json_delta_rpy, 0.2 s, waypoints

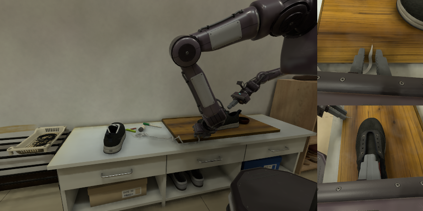R 485 2 557, 0 77 -64, 100 0 0, 0. L 371 285 437, 71 -5 -70, -7 -100 0, 21. Base. Camera -331 704 808, 94 -25 -25, -25 -97 2

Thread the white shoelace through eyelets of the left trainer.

{"right": {"position": {"x": -0.1, "y": 0.0, "z": 0.0}}, "left": {"position": {"x": -0.3, "y": -0.6, "z": -3.7}, "rotation": {"roll": 0.0, "pitch": 0.1, "yaw": 0.0}}, "base": {"forward": 0.0, "left": 0.2, "turn_left": 0.0}}
